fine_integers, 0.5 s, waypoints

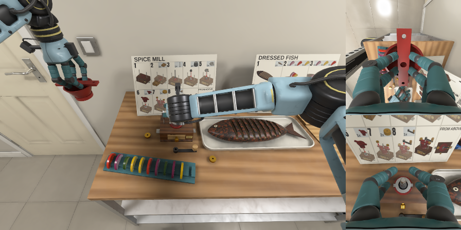R 561 -15 139, 70 1 -71, 3 -100 1, 22, tips 19 -19 131, 19 19 131, -19 35 130, -19 -38 131. L 537 321 293, 0 0 -100, 100 0 0, 16, tips 18 17 131, 19 -16 130, -19 -16 130, -19 16 130. Base. Head 0 46. Camera 136 2 553, 69 0 -72, 0 -100 0
56134,-1548,13950,-29031,-485,-11922,2172,1882,-1923,13126,1857,1869,13107,-1857,3504,13027,-1857,-3845,13149,53686,32141,29333,22265,22158,5,1645,1847,1672,13075,1857,-1593,12981,-1857,-1609,13028,-1857,1647,13028,0,0,0,-11,8016

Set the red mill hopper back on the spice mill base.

51284,-6614,20516,-29413,4874,-9883,3589,1883,-2614,13119,1857,2624,13098,-1857,2577,13093,-1857,-2677,13142,53633,32117,29480,22273,22166,37,166,1868,-1715,11178,1857,3110,8679,-1757,3193,8628,-1857,-3150,8630,-3,-12,3,-11,8016
